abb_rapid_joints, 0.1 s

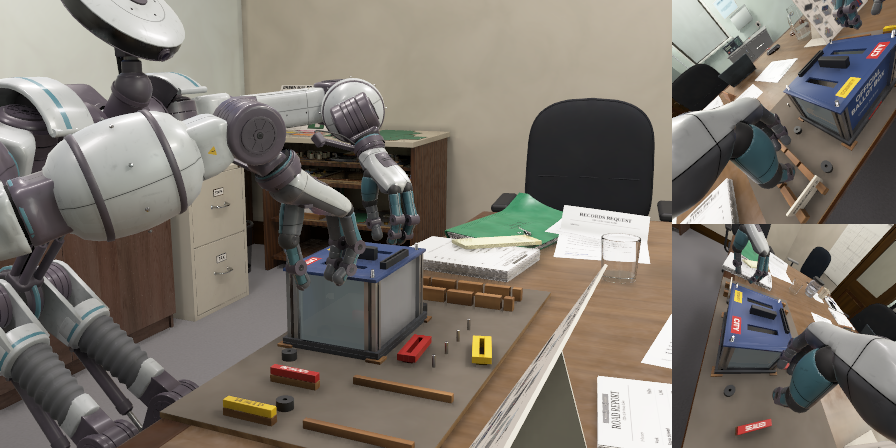R joints 106 62 -58 117 92 -69 -7, 675 -195 913, 1 1 -100, 51 86 1, 33, tips 21 31 153, 34 85 155, 9 85 155. L joints 137 70 -98 134 68 -61 47, 619 202 884, 0 0 -100, -91 41 0, 33, tips 21 -31 153, 34 -85 154, 9 -85 154. Torso joints 275. Base. Camera 1177 -1154 1223, -43 88 -21, 90 44 -1
T_ROB_R: MoveAbsJ [105.6,61.9,-57.9,117.0,92.1,-68.9,-7.4], vmax, fine, tool0;
T_ROB_R: g_MoveTo 33.5;
T_ROB_R: Set_thumb [21.5,31.2,152.9];
T_ROB_R: Set_index [33.8,85.1,154.8];
T_ROB_R: Set_middle [9.3,85.0,154.7];
T_ROB_L: MoveAbsJ [136.8,70.2,-98.2,134.1,67.6,-61.0,46.7], vmax, fine, tool0;
T_ROB_L: g_MoveTo 33.4;
T_ROB_L: Set_thumb [20.8,-31.1,153.0];
T_ROB_L: Set_index [33.7,-85.0,154.2];
T_ROB_L: Set_middle [9.5,-84.8,154.2];
Set_torso [275.3];
Set_base [0.0,0.0,0.0];

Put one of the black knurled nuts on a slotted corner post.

T_ROB_R: MoveAbsJ [103.1,67.6,-57.9,117.5,88.7,-65.8,-3.3], vmax, fine, tool0;
T_ROB_R: g_MoveTo 33.7;
T_ROB_R: Set_thumb [21.6,30.9,152.9];
T_ROB_L: MoveAbsJ [134.0,66.8,-98.9,138.8,57.2,-67.9,64.9], vmax, fine, tool0;
T_ROB_L: g_MoveTo 33.2;
T_ROB_L: Set_thumb [21.0,-31.2,153.0];
T_ROB_L: Set_index [33.6,-85.1,154.2];
T_ROB_L: Set_middle [9.4,-84.4,154.2];
Set_torso [274.4];
Set_base [-0.2,-0.1,0.0];
